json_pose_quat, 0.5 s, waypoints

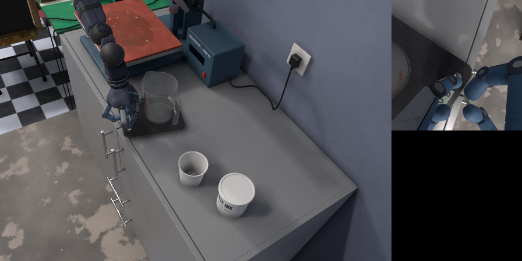R 176 10 46, 31 2 -95, -42 -89 -15, 7, tips 0 0 146, 23 0 108, 0 23 108, -23 0 109. Base. Camera 884 -286 955, -49 41 -77, 54 84 10
{"arm": {"position": [0.176, 0.010, 0.046], "rotation": [0.044, -0.961, 0.227, -0.150], "gripper": 0.007, "thumb": [0.000, 0.000, 0.146], "index": [0.023, 0.000, 0.108], "middle": [0.000, 0.023, 0.108], "ring": [-0.023, 0.000, 0.109]}, "base": [0.000, 0.000, 0.000]}

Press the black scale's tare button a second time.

{"arm": {"position": [0.177, 0.009, 0.045], "rotation": [0.044, -0.961, 0.229, -0.151], "thumb": [0.000, 0.000, 0.147], "index": [0.023, 0.000, 0.109]}}
